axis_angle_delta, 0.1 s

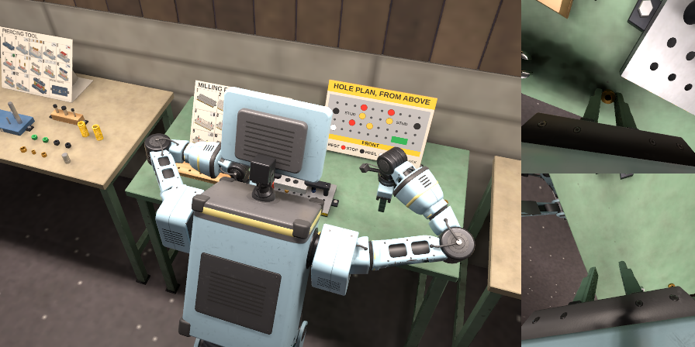R 376 -342 167, 0 -1 -100, 100 0 0, 39. L 344 169 12, 0 0 -100, 26 -97 0, 24. Base. Camera -751 -342 1468, 64 25 -73, 33 -94 -4

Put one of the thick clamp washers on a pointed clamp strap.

left position: 0.5 -0.3 2.6; rotation: 0.00 0.00 1.00 7.0; gripper: 0.1
base: 0.0 0.0 0.0
